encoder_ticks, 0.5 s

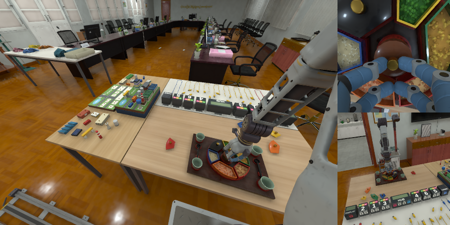R joints 6 34 136 0 11 67, 611 -40 93, 0 0 -100, 28 -96 0, 11, tips 18 -14 146, 18 13 146, -18 7 144, -18 -7 144. Torso joints 496. Base. Head 15 42. Camera 246 212 674, 71 19 -67, 26 -97 0
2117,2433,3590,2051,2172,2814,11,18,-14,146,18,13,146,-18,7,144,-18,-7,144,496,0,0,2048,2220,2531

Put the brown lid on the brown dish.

2118,2442,3586,2046,2167,2819,0,18,-8,144,18,3,143,-18,5,142,-18,-5,143,496,0,0,2048,2221,2530
